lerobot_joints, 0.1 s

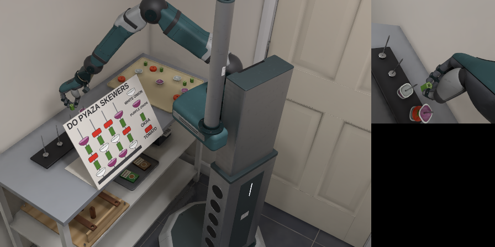R joints -41 48 96 0 0, 520 426 178, -1 -1 -100, 75 66 -1, 10, tips 15 31 124, 21 58 126, 4 53 124. Torso joints 767. Base. Camera -851 987 1345, 56 -50 -66, -63 -78 5
{"j1.pos": -41.4, "j2.pos": 47.5, "j3.pos": 96.4, "j4.pos": -0.4, "j5.pos": -0.2, "grip.pos": 10, "thumb_x.pos": 15.2, "thumb_y.pos": 30.6, "thumb_z.pos": 124.2, "index_x.pos": 21.2, "index_y.pos": 58.1, "index_z.pos": 126.1, "middle_x.pos": 4.2, "middle_y.pos": 52.6, "middle_z.pos": 124.2, "t1.pos": 766.9, "forward.pos": 0.0, "left.pos": 0.0, "turn_left.pos": 0.0}

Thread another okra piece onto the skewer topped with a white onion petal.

{"j1.pos": -42.7, "j2.pos": 49.8, "j3.pos": 94.4, "j4.pos": -1.4, "j5.pos": 0.1, "grip.pos": 0, "thumb_x.pos": 17.5, "thumb_y.pos": 39.4, "thumb_z.pos": 122.1, "index_x.pos": 20.5, "index_y.pos": 49.0, "index_z.pos": 123.1, "middle_x.pos": 4.2, "middle_y.pos": 52.8, "middle_z.pos": 124.2, "t1.pos": 767.0, "forward.pos": 0.1, "left.pos": 0.0, "turn_left.pos": 0.0}
